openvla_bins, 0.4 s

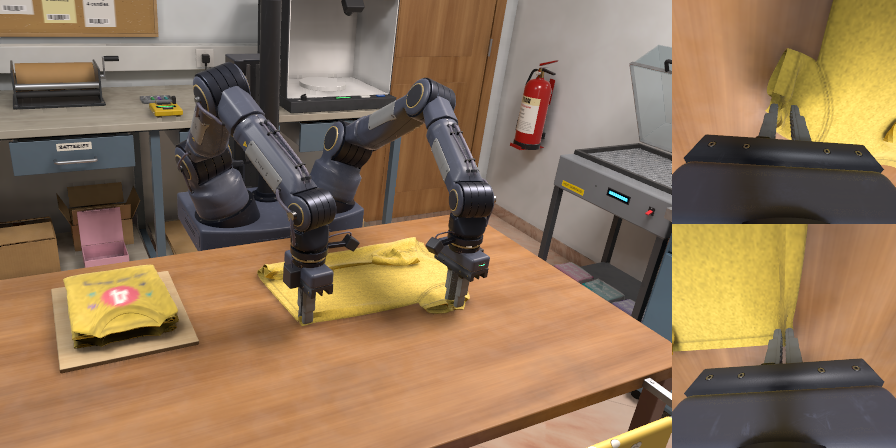R -59 177 1177, -7 91 42, 52 39 -76, 5. L 249 155 1273, -6 91 42, -52 -39 76, 17. Base. Camera 672, 7 -91 -42

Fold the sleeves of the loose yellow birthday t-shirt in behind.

128 128 128 128 128 128 12 127 127 131 127 127 129 19 128 128 128
